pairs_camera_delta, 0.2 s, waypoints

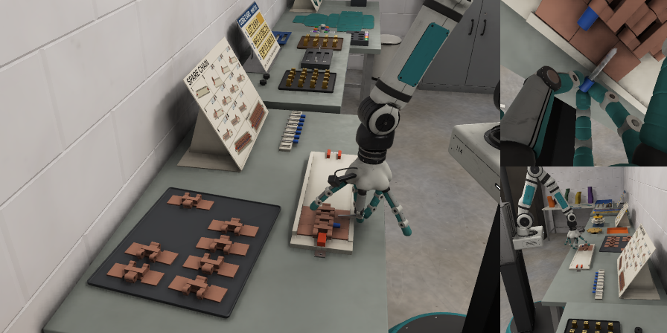R 261 111 1147, -2 87 50, 42 -44 79, 9, tips 0 -13 147, 107 -35 134, 8 10 147, -7 9 147, -107 -35 134. Base. Camera 703, -2 -87 -50

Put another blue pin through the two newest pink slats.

position x=+0 y=+0 z=+1 grip=-9 thumb thumb_x=+0 thumb_y=+2 thumb_z=-1 index index_x=+0 index_y=+0 index_z=+0 middle middle_x=-2 middle_y=-2 middle_z=-1 ring ring_x=+1 ring_y=+0 ring_z=+0 little little_x=+0 little_y=+0 little_z=+0 | base forward=+0 left=+0 turn_left=+0.0
